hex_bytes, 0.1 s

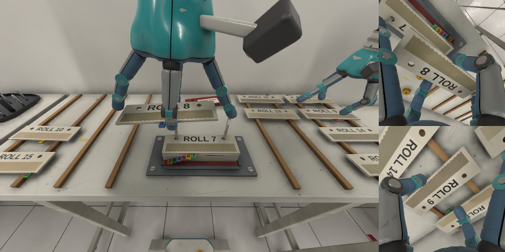R 389 187 293, 0 100 -1, 1 1 100, 57, tips 0 -36 123, 94 0 110, 0 35 123, -94 0 110. L -23 111 153, -10 99 0, -1 0 -100, 42, tips 0 26 123, 86 0 117, 0 -29 123, -79 0 120. Base. Head 0 43. Camera 233, 0 68 73, 100 0 0

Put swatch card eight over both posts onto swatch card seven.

8008008008008008008B28008008008008008008008008008008008008BC8467FC7FF7EF806C9F800800800800800800800800800800800800800800800800800
